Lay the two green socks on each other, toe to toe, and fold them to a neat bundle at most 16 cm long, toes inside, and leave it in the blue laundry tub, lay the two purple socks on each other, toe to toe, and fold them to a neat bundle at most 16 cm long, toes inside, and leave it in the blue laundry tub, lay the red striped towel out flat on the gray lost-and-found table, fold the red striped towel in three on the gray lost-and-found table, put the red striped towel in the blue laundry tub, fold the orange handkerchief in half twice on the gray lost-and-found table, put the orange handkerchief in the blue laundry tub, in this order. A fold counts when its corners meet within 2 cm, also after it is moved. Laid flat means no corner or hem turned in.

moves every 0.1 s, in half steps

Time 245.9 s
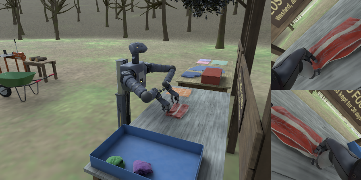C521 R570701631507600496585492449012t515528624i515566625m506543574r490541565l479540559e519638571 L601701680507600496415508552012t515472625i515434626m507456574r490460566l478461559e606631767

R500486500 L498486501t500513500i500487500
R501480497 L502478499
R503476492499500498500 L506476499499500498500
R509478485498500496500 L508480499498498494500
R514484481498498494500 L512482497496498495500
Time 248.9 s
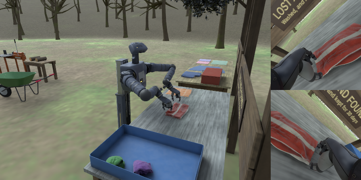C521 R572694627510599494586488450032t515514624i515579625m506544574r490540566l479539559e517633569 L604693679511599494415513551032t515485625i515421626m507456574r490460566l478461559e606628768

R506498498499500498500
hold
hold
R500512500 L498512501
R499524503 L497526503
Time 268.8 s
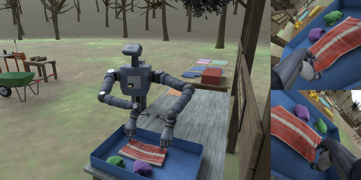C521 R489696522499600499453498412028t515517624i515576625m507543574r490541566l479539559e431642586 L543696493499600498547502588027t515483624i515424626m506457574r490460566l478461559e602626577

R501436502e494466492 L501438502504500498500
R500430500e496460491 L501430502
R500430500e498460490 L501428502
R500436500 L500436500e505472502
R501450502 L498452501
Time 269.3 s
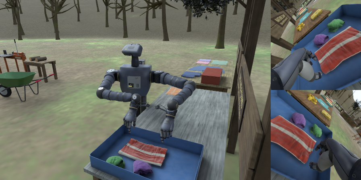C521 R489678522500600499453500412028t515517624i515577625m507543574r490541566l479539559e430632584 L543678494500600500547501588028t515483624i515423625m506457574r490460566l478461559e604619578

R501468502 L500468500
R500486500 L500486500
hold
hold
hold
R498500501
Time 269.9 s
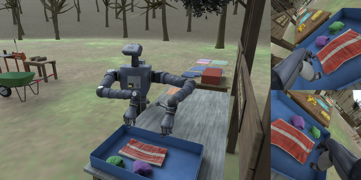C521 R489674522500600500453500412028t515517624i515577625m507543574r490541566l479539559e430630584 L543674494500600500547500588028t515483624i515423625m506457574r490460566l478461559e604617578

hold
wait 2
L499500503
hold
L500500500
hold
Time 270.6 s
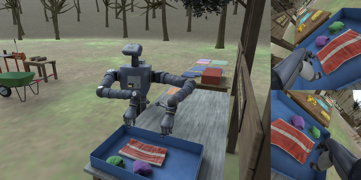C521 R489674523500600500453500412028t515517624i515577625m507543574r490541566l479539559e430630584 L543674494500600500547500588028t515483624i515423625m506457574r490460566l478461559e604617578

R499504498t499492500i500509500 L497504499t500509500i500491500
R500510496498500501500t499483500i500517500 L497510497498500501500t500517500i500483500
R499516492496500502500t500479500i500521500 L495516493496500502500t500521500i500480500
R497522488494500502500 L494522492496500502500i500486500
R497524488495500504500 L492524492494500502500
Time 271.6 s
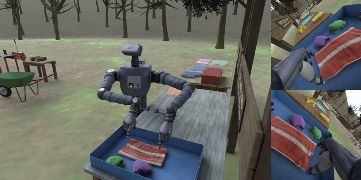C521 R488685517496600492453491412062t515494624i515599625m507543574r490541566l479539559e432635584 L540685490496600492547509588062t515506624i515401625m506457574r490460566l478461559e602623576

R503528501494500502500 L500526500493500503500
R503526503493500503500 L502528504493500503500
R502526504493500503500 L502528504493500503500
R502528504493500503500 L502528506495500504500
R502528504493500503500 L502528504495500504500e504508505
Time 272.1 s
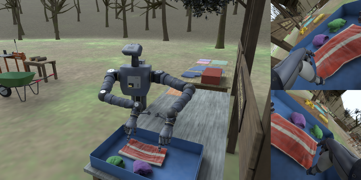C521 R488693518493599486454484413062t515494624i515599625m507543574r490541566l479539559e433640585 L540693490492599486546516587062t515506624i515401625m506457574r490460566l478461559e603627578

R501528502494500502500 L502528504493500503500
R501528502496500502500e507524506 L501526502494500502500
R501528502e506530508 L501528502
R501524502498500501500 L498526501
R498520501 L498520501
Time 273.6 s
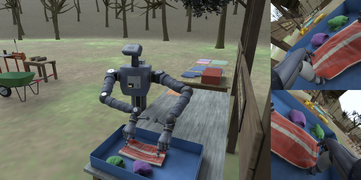C521 R485700512491598483454481413062t515494624i515599625m507543574r490541566l479539559e434645587 L537700485491598484546519587062t515506624i515401625m506457574r490460566l478461559e598631574

hold
hold
R504498509 L504500509
R507498517 L510498518
R509496522502500499500 L514494522
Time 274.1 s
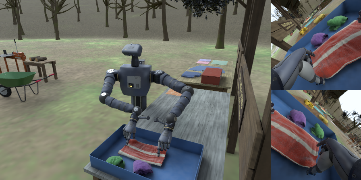C521 R486699514491598483454481413062t515494624i515599625m507543574r490541566l479539559e434645587 L538699487491598484546519587062t515506624i515401625m506457574r490460566l478461559e600631575

R512488523504500498500 L512486523502500499500
R510466518507500497500 L507466517507500497500
R504444509513500495500e493468490 L504444509512500493500e503460497
R504430509516500491500e493458488 L504428509516500491500
R505424513516500491500 L505424513518500490500
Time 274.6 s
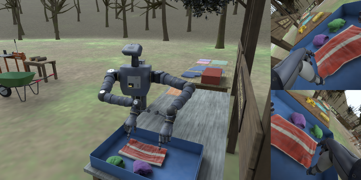C521 R489686519497600493453492412062t515494624i515599625m507543574r490541566l479539559e432640585 L540686491496600493547508588062t515506624i515401625m506457574r490460566l478461559e603623577

R506430515515500494500 L506430515514500492500
R507446510511500495500 L507446510511500495500
R504470505507500497500 L504470505507500497500
hold
R500500500
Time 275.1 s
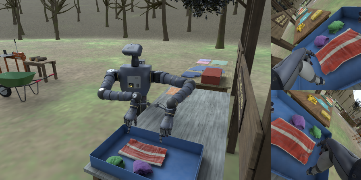C521 R490676521500600500453500412062t515494624i515599625m507543574r490541566l479539559e432635584 L542677494500600500547500588062t515506624i515401625m506457574r490460566l478461559e603618577

hold
R499500503
R487500505496498500500 L513498499496504502500
R473498509492496501500 L526496495491508504500
R453496518488494503500 L546494491484512504500
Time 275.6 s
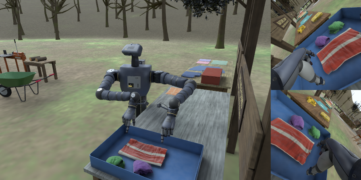C521 R486676522499600496455496411062t515494624i515599625m507543574r490541566l479539559e428635585 L545676493498600495551505586062t515506624i515401625m506457574r490460566l478461559e605618579

R437494525483492505500e421500518 L564492488481516506500
R427494529481490506500e410500528 L577490487477518508500
R423494528479488507500e408500535 L581492485475520508500
R421498529479488507500e409498541 L581492485475520508500
R423502528479488507500 L583494486475520508500
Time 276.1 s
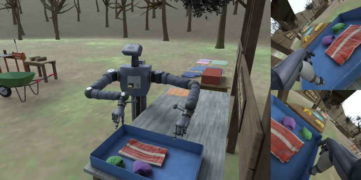C521 R465675529495597476465476409062t515494624i515599625m507543574r490541566l479539559e404635593 L567674488488596475563527573062t515506624i515401625m506457574r490460566l478461559e615623589

R426512529478488505500 L586496487476520510500
R430524530478488505500 L587502489479518511500
R434530528478488505500 L582504489479516511500
R438532524479488502500e437512566 L576504489481514510500
R454526520483490501500 L556504494485510506500
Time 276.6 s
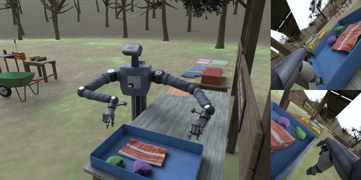C521 R447681536495590456477456413062t515494624i515599625m507543574r490541566l479539559e383639610 L589674484474588460569546556062t515506624i515401625m506457574r490460566l478461559e617632593

R471518513490494502500 L536504498489508505500
R487508505496498502500 L517502499
R496502502
hold
L500500500
hold
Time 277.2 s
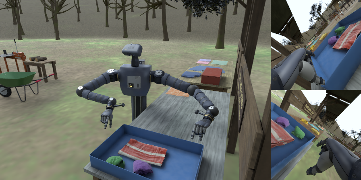C521 R444683537495588453479453414062t515494624i515599625m507543574r490541566l479539559e379640615 L592674484472586457570549552062t515506624i515401625m506457574r490460566l478461559e616634592

hold
R508494494502502499500t500505500i500496500
R517486488506504499500t500513500i500488500
R529476481514508498500t500513500i500489500
R541468474519512498500t499512500i500489500
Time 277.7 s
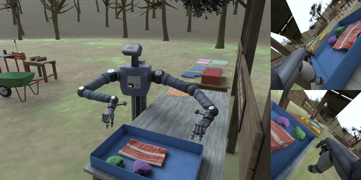C521 R449679534494591460474460412044t515506624i515588626m507543574r490541566l479539559e383639610 L592674484472586457570549552062t515506624i515401625m506457574r490460566l478461559e616634592

R550468470521512498500t500512500i500489500e558474436
R555474466523512497500t500512500i500489500
R557484460524512494500t500510500i500489500
R560496457524514494500t500509500i500488500
R561502454522514495500t500508500i500494500
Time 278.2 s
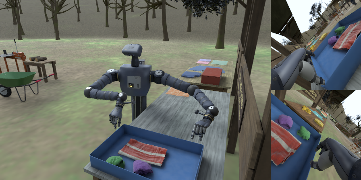C521 R465675524495598482462481409020t515522624i515571626m507543574r490541566l479539559e402635594 L592674484472586457570548552062t515506624i515401625m506457574r490460566l478461559e616634592

R561506454521512493500t500507500i500493500e585494460
R557510456521510493500t500503500e582492467
R553514460517510493500i500495499e580496473
R541528469511508495500t501510498i502488497m500500498r500500498l500500499e565506483 L498500501
R529540477506504498500t500501500i500500499m499500501r500499500l500500501e547516493
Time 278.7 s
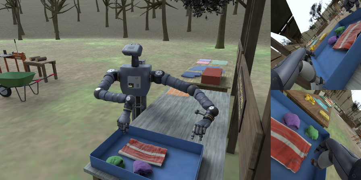C521 R479680514499600499453498412006t515531624i516560624m507543573r490541565l479539559e424634585 L592674484472586457570549552062t515506624i515401625m506457574r490460566l478461559e616634592

R519548483i500503501r500500501l500500501e530522500
R511552491l500500501e520524502
R507550495e514522503
R502546499
R500534500
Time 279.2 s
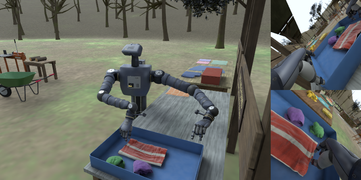C521 R482694513499600499453498412012t515528624i516566626m506543575r490540566l479539560e430640586 L592674484472586457570549552062t515506624i515401625m506457574r490460566l478461559e616634592

R500522500
R500516500
R500514500
R500518500
R500520500
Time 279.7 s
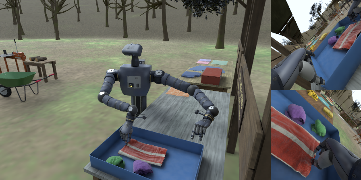C521 R482699512499600498453498412012t515528624i516566626m506543575r490540566l479539560e431643587 L592674484472586457570549552062t515506624i515401625m506457574r490460566l478461559e616634592

R498518501
R498514501
R498508501
hold
hold
Rt500506500i500494500
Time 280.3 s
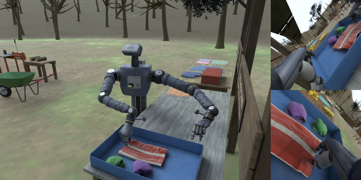C521 R482701512499600498453498412012t515527624i516566626m506543575r490540566l479539560e432645587 L592674484472586457570549552062t515506624i515401625m506457574r490460566l478461559e616634592

R500500500
Rt500506500i500494500
Rt500505500i500493500
Rt500505500i501494500
Rt500505500i501493500
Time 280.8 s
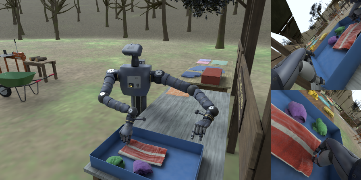C521 R482701512499600498453498412000t515536625i516556626m506543575r490540566l479539560e432645587 L592674484472586457570549552062t515506624i515401625m506457574r490460566l478461559e616634592

Rt500505500i501493499
Rt500506500i501493499
Rt500506500i501494498
Rt500507500
Rt500507499
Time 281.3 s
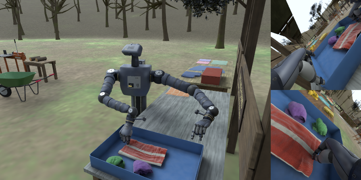C521 R482701512499600498453498412000t515540626i517551625m506543575r490540566l479539560e432645587 L592674484472586457570549552062t515506624i515401625m506457574r490460566l478461559e616634592

Rt501510496i501493498m500500499r500500499l500500499
Rt503527489i504476489m501500497r500500497l500500497
Rt505539480i507463479l501500497
Rt506541478i508461475m500500497r500500497
Rm500500497r500500497l501501497
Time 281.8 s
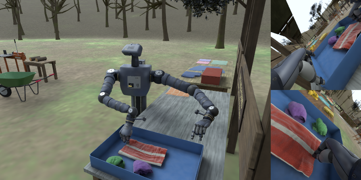C521 R482701512499600498453498412000t508551622i519538621m506544571r490540563l479539557e432645587 L592674484472586457570549552062t515506624i515401625m506457574r490460566l478461559e616634592

Rt511538479m500500497
Rt511531482i505478483m500500497r500500497l500500498
Ri505479484m500500497r500500497l500500498
Rm500500497l500500498
Rt512529483m500500497r500501497l500501498
Rm500500497l500501498
R500498500m500500497
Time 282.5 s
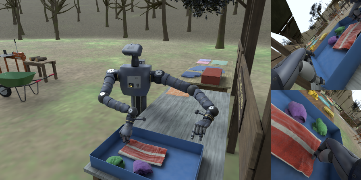C521 R482702512499600498453498412000t507555620i520535619m506548569r491541557l479541552e432645587 L592674484472586457570549552062t515506624i515401625m506457574r490460566l478461559e616634592

R499492498t512528484r499501499l500501499
R497486499l500501499
R497482497r499501499
R497482497r500501499
R497484497r500501499
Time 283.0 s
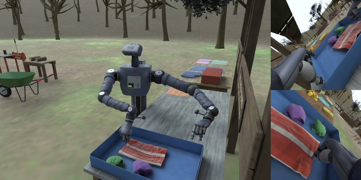C521 R481698512499600498453498412000t507555620i520535619m506549568r490542556l478542551e431643587 L592674484472586457570549552062t515506624i515401625m506457574r490460566l478461559e616634592

R497490499t507488504i497516507m500498499r500500501l501499501
Rt507487504i498517507m500496501r500499504l501498504
R500500500t507488503m501495502r500498507l501498506
Rm500497504r500499507l500499506
Rt506492502m500498504r500499505l500499504
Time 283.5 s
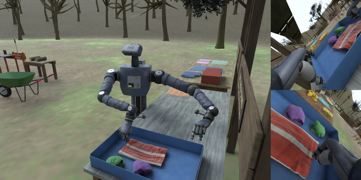C521 R481697511499600498453498412000t508548621i519543623m506544570r490541562l479540557e431643587 L592674484472586457570549552062t515506624i515401625m506457574r490460566l478461559e616634592

Rt506494502i500509503
Rt505495502i500508503
Rt505497502i500507503
Ri501507502m500500499r500500499
Rt505496501l500500499
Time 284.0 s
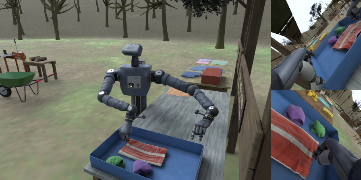C521 R481697511499600498453498412000t508548621i519543623m506543573r490540565l478539558e431643587 L592674484472586457570549552062t515506624i515401625m506457574r490460566l478461559e616634592

Rt504496501i501508503
R500498500500496500500t504490502i501511504l501500500
R499498498500490500500t503480503i500521506m500500501r500500501l501500501
R496498495498480501500t502473502i499527504m500501502r500500502l501500502e478492500
R496498495496472500500t501479501i498521501
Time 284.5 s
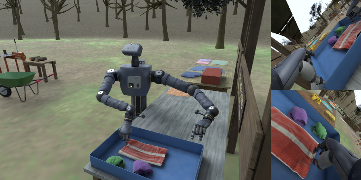C521 R481697511499600497463497407013t512527623i520566628m506544573r490540565l479539559e429642587 L592674484472586457570549552062t515506624i515401625m506457574r490460566l478461559e616634592

R495496493496466500500t501488500l500500501
R497496493497464499500t502496501i498505499m500500501
R497496493497464499500i498501499
R497496493496464500500i498500499
R497498493496466500500t501501500
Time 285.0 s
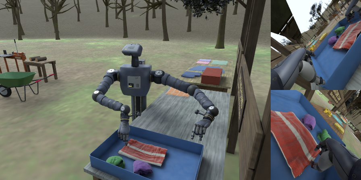C521 R480696509501600494497494400024t513519624i517574626m506544575r490540566l479539560e420642589 L592674484472586457570549552062t515506624i515401625m506457574r490460566l478461559e616634592

R497498493497466499500t501501500i499499499
R495498493497464499500e475492507
R495496493497464499500t501501501e476490506
R495498493498464501500i499500500e484490503
R498498494496464500500e486492502
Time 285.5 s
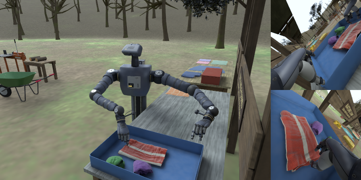C521 R479695507503600492530492405023t514521625i515573626m506544575r490540566l479539560e414640590 L592674484472586457570549552062t515506624i515401625m506457574r490460566l478461559e616634592

R495498493496464500500
R493502494497464499500
R491504495497464497500
R490508498497464497500
R490508498497466499500
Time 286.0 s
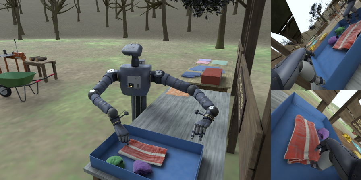C521 R477696505508599490560488421022t515521625i515573626m506544575r490540566l479539560e411640591 L592674484472586457570549552062t515506624i515401625m506457574r490460566l478461559e616634592

R492508497497468499500
R495506498497474497500
R496506500497482497500
R498508501
R499512498
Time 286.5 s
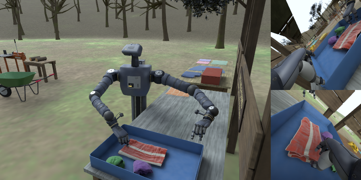C521 R476698505511599490572485432022t515521625i515573626m506544575r490540566l479539560e412644592 L592674484472586457570549552062t515506624i515401625m506457574r490460566l478461559e616634592

R500516500
R501520502
R500518500
R500514500
R500508500
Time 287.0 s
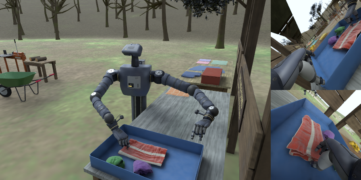C521 R476703504511599490572485432022t515521625i515573626m506544575r490540566l479539560e414646592 L592674484472586457570549552062t515506624i515401625m506457574r490460566l478461559e616634592

hold
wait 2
R498502501t501505500i500495500
R500502500t501506500i500494500
R502500499t500506500i500494500
R503500497t500505500i500493500
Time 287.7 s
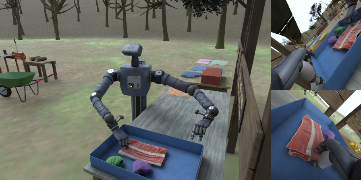C521 R477703504511599490572485432014t515527625i515568626m506544574r490540566l479539560e414646592 L592674484472586457570549552062t515506624i515401625m506457574r490460566l478461559e616634592

R503500497t500505500i500493500
R503500497499500498500t500505500i500493500
R503498497t500505499i501492499
R504500498499500498500t500506499i501492499
R505500496t500505500i501492500
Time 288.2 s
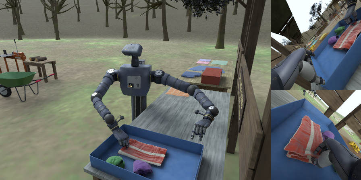C521 R478703503512599489572484432004t515533624i516560626m506544575r490540566l479539560e416647592 L592674484472586457570549552062t515506624i515401625m506457574r490460566l478461559e616634592

R505500496497500499500i501494500
R503500497t500504500i501493499
R503500497t500506499i501492498
R503500497499500498500t500507499
R503500497i501495499
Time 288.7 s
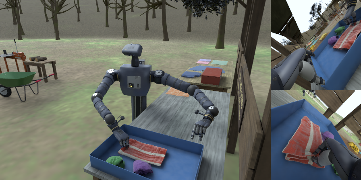C521 R479703502513598488572482433000t515536625i516555626m506544574r490540566l479539560e417647591 L592674484472586457570549552062t515506624i515401625m506457574r490460566l478461559e616634592

R504502498t502516495i503484494m500500498r500500499l500500499
R506500498499500498500t503530487i506469485m500500497r500500497l501500497
R503500497t505540478i508459475m500500497
Rm500500497r500500497l501501497
Rm500500497r500500497l501500497
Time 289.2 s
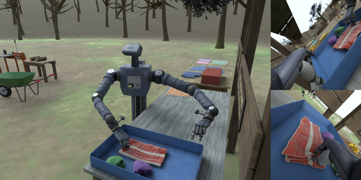C521 R479703501514598487572481433000t515537625i516554626m506544571r490540562l479539556e418648591 L592674484472586457570549552062t515506624i515401625m506457574r490460566l478461559e616634592

R497492499m500500497
R497486499m500500497r500500497l500500498
R495482498m500500497l500500498
R496482500m500500497r500501497e490484498
R497488499m500500497l500501498
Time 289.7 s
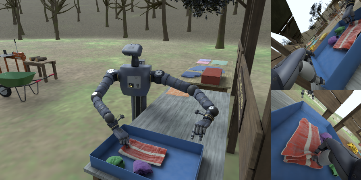C521 R479699501514598487572481433000t515538625i516554626m506544566r490540558l479539553e416645591 L592674484472586457570549552062t515506624i515401625m506457574r490460566l478461559e616635592

Rm500500497
Rm500501498r499501499
Rm500501498l500501499
Rr500501499
R497500497r500501499l500501499
R492500491
R490500487r500501499
